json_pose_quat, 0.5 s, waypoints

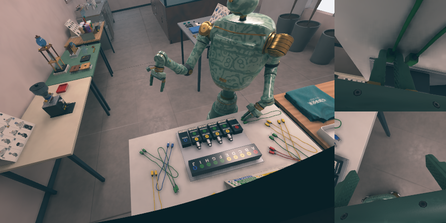R 541 -309 309, 42 0 -91, 0 -100 0, 110. L 161 238 12, 56 -35 -75, 52 85 -1, 14. Base. Camera 1033 443 985, -40 -55 -73, -71 69 -13
{"right": {"position": [0.541, -0.309, 0.309], "rotation": [0.001, 0.977, 0.002, 0.215], "gripper": 0.110}, "left": {"position": [0.161, 0.238, 0.012], "rotation": [0.340, 0.254, 0.900, -0.100], "gripper": 0.014}, "base": [0.000, 0.000, 0.000]}

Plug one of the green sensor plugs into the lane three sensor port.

{"right": {"position": [0.541, -0.309, 0.308]}, "left": {"position": [0.167, 0.235, 0.085], "rotation": [0.321, 0.338, 0.876, -0.125], "gripper": 0.000}}
